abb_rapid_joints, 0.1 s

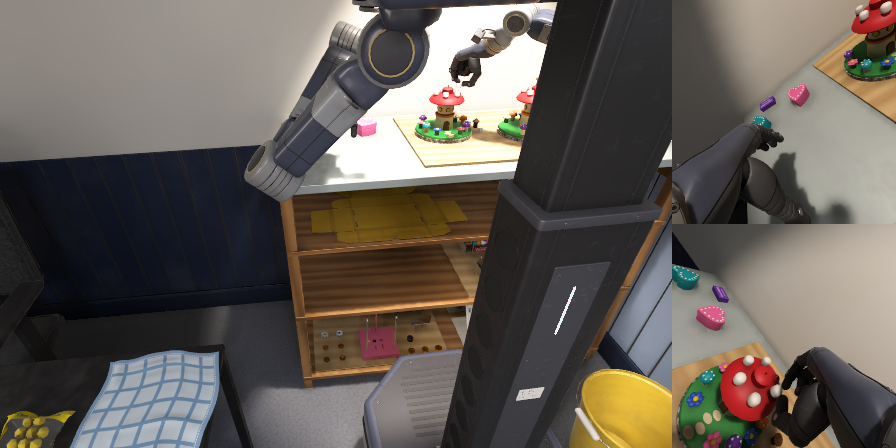R joints 44 72 -75 98 53 -65 27, 575 -119 1009, 15 6 -99, 90 40 16, 2, tips 18 33 106, 19 57 108, 7 44 67, -10 42 60, -22 40 55. L joints 71 46 -73 130 36 -98 32, 407 234 975, 0 0 -100, -100 0 0, 96, tips 15 12 123, 21 -106 124, 4 -106 125, -13 -107 122, -28 -104 102. Torso joints 584. Base. Camera -532 367 1303, 83 -8 -55, -11 -99 -3
T_ROB_R: MoveAbsJ [43.6,71.8,-75.1,97.6,52.9,-64.5,26.6], vmax, fine, tool0;
T_ROB_R: g_MoveTo 2.0;
T_ROB_R: Set_thumb [17.8,33.4,106.2];
T_ROB_R: Set_index [18.8,56.8,108.2];
T_ROB_R: Set_middle [6.6,44.1,67.1];
T_ROB_R: Set_ring [-9.6,41.6,59.7];
T_ROB_R: Set_little [-21.7,39.9,54.6];
T_ROB_L: MoveAbsJ [71.0,45.9,-72.8,130.3,36.2,-97.7,32.2], vmax, fine, tool0;
T_ROB_L: g_MoveTo 96.0;
T_ROB_L: Set_thumb [15.0,12.0,123.1];
T_ROB_L: Set_index [21.1,-105.7,124.2];
T_ROB_L: Set_middle [4.0,-106.2,125.3];
T_ROB_L: Set_ring [-12.6,-106.9,121.5];
T_ROB_L: Set_little [-28.2,-104.4,102.2];
Set_torso [584.1];
Set_base [0.0,0.0,0.0];

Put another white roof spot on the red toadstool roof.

T_ROB_R: MoveAbsJ [41.4,73.8,-75.4,95.8,53.3,-67.4,26.9], vmax, fine, tool0;
T_ROB_R: g_MoveTo 0.1;
T_ROB_R: Set_thumb [17.8,35.0,105.3];
T_ROB_R: Set_index [19.3,54.3,107.0];
T_ROB_R: Set_middle [6.6,44.1,67.0];
T_ROB_R: Set_ring [-9.7,41.7,59.6];
T_ROB_R: Set_little [-21.4,39.8,54.7];
T_ROB_L: MoveAbsJ [71.0,45.8,-72.8,130.3,36.2,-97.7,32.2], vmax, fine, tool0;
